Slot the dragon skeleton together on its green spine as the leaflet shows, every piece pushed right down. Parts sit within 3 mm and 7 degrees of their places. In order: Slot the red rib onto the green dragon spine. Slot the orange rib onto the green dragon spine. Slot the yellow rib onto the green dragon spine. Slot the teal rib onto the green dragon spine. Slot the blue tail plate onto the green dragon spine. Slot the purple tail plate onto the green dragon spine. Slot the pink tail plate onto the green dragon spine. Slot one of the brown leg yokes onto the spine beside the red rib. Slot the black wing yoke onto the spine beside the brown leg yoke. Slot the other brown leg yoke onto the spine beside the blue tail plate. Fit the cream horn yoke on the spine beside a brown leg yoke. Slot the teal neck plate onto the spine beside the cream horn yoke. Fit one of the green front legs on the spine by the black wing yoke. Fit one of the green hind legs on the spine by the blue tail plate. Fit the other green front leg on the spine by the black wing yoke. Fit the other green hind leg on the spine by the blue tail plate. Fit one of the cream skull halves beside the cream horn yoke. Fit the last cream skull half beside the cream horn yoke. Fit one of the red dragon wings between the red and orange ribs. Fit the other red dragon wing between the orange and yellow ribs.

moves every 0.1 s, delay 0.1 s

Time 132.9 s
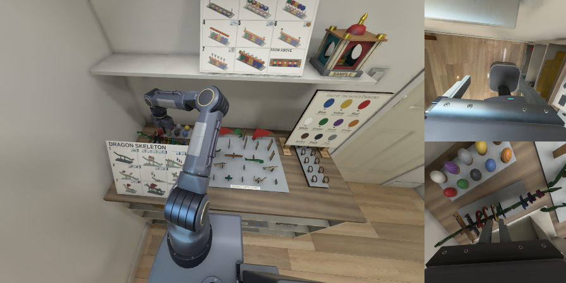C549 R437651387500600500585501447016e501571347 L385614192500600500508500600110e453537156 E414549

R552509492500517500500
R553510493500518500500e523485476
R552510493499518500500
R551509493499518500500
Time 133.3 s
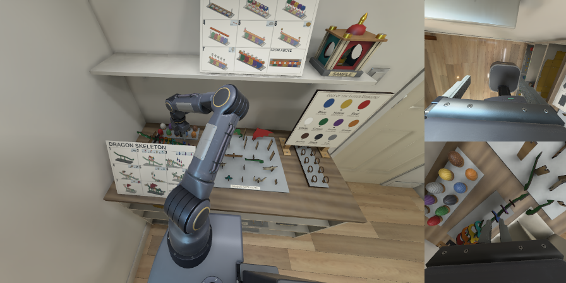C549 R457654385500600501570501429016e514564336 L385614192500600500508500600110e453537156 E414549

R551510493500518500500
R552511493500518499500
R553511492500518500500
R553511492500518500500
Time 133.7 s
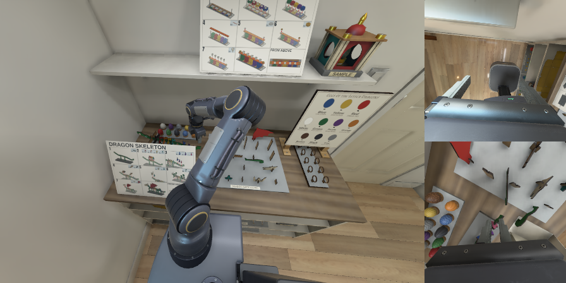C549 R482660382500600500545500411016e522561327 L385614192500600500508500600110e452537156 E414549

R551510493500517500500
R551511494500517500500
R551512493500517500500
R550513493500516500500e513505489
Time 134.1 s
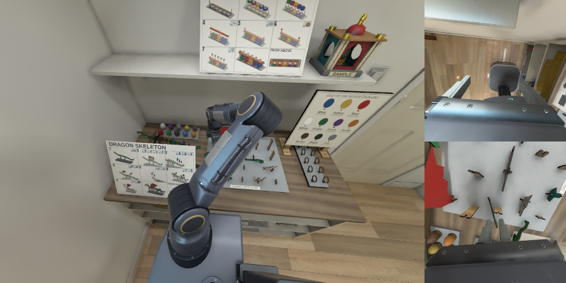C549 R505665379499600500519500402016e530562319 L385614192500600500508500600110e452537156 E414549

R548514493500514499500e513507491
R544514494500512499500e514510492
R536513495500510500500e513510494
R526511496500506500500
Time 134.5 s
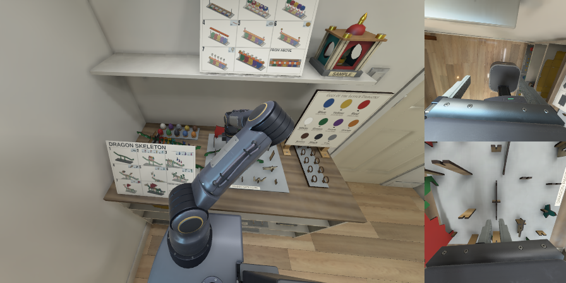C549 R526671376500600500497500400016e537565314 L385614192500600500508500600110e452537156 E414549

R514510497500503499500
R504509499
hold
hold
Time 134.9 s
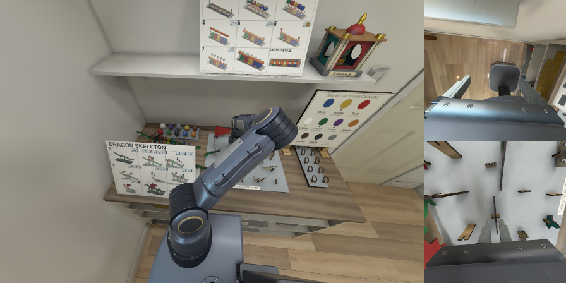C549 R533676375500600500491500400016e539568314 L385614192500600500508500600110e452537156 E414549

R500499499
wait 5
R499500500
hold
hold
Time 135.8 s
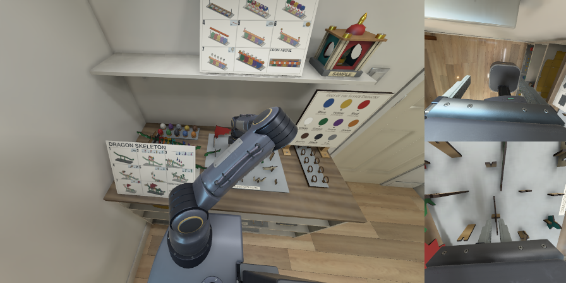C549 R533677375500600500492500400016e539568315 L385614192500600500508500600110e452537156 E414549

hold
hold
R500499499
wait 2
R501509498
R501518497
R500515498
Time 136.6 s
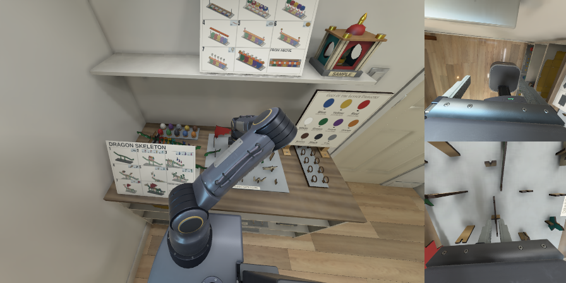C549 R533679375500600500492500400016e540569315 L385614192500600500508500600110e452537156 E414549

R500507499
R500502499
hold
hold
R500499499500500501484
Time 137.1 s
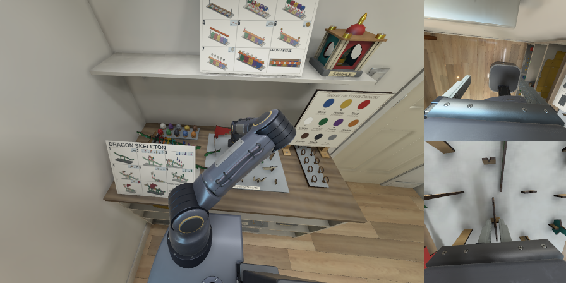C549 R533683374500600500492500400016e541572316 L385614192500600500508500600110e452537156 E414549

hold
hold
hold
R500500499
